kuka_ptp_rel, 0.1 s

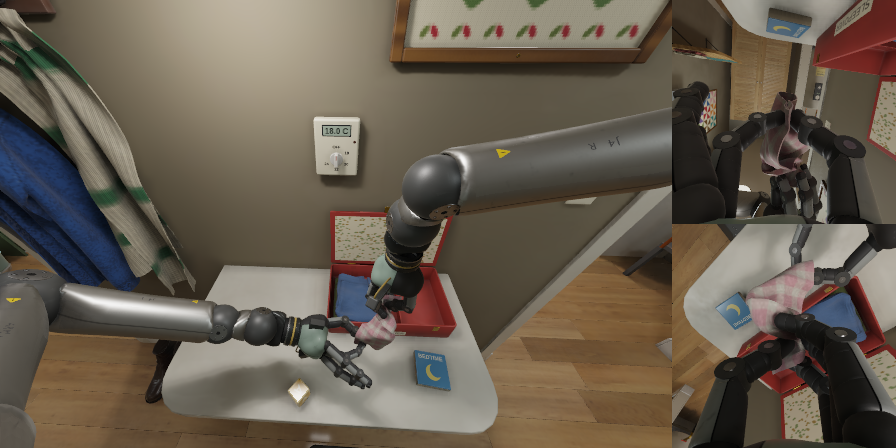R joints 123 28 -110 127 -70 21 131, 403 -97 272, 0 0 -100, 55 84 0, 0, tips 0 1 140, 23 1 144, 0 17 150, -23 0 144. L joints 73 51 -120 122 6 11 -34, 372 -41 161, 2 -96 -29, 100 4 -5, 1, tips 0 13 144, 23 -78 145, 0 -6 144, -23 -89 140. Torso joints 777. Base. Camera 140 5 714, 77 4 -64, 5 -100 0

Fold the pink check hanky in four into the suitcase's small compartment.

R: PTP_REL {A1 0.12, A2 0.40, A3 -0.14, A4 0.14, A5 -0.06, A6 0.06, A7 -1.66}
L: PTP_REL {A1 2.16, A2 0.53, A3 0.23, A4 1.31, A5 -2.76, A6 -0.98, A7 1.57}
L: GRIP(0.0)
